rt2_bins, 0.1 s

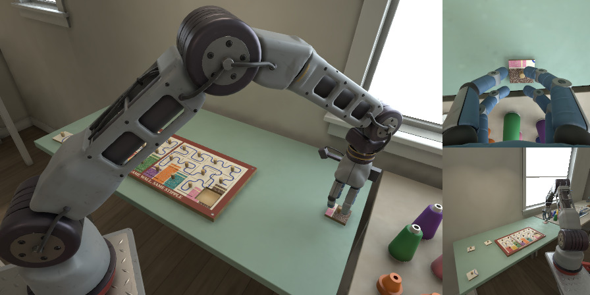R 218 -652 60, 0 1 -100, 49 -87 -1, 24, tips 18 -20 147, 18 20 147, -18 20 147, -18 -20 146. Base. Camera -123 -160 604, 74 -32 -59, -39 -92 1

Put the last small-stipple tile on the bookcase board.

0 125 125 125 128 128 128 205 128 128 128 128 128 128 128 128 128 128 128 128 128 128 128
